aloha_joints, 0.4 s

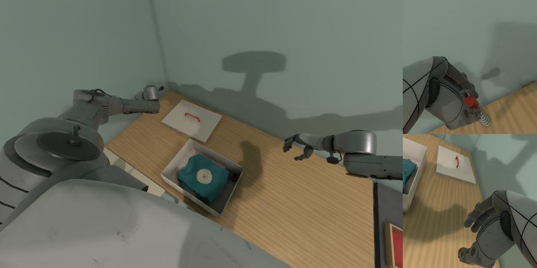R joints 85 55 -128 102 39 3 52, 605 -172 200, -9 5 -99, 50 86 0, 37, tips 14 24 134, 25 78 135, 6 78 135, -11 78 132. L joints 36 59 -71 58 27 -61 131, 620 717 105, 16 18 -97, -3 -98 -19, 17, tips 15 -32 134, 25 -64 136, 7 -66 136, -11 -60 131. Torso joints 904. Base. Head 28 54. Camera 121 36 812, 51 27 -81, 47 -88 0
[0.628, 1.028, -1.245, 1.013, 0.480, -1.057, 2.285, 0.17, 0.015, -0.032, 0.134, 0.025, -0.064, 0.136, 0.007, -0.066, 0.136, -0.011, -0.060, 0.131, 1.485, 0.956, -2.238, 1.772, 0.687, 0.059, 0.906, 0.36, 0.014, 0.024, 0.134, 0.025, 0.078, 0.135, 0.006, 0.078, 0.135, -0.011, 0.078, 0.132, 0.904, 0.000, 0.000, 0.000, 0.489, 0.943]

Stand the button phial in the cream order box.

[0.607, 1.126, -1.216, 1.206, 0.454, -1.116, 2.285, 0.03, 0.016, -0.039, 0.133, 0.025, -0.061, 0.135, 0.007, -0.063, 0.135, -0.011, -0.060, 0.131, 1.485, 0.957, -2.237, 1.772, 0.686, 0.058, 0.905, 0.37, 0.014, 0.024, 0.134, 0.024, 0.078, 0.136, 0.007, 0.078, 0.135, -0.011, 0.078, 0.132, 0.904, 0.000, 0.000, -0.001, 0.488, 0.943]
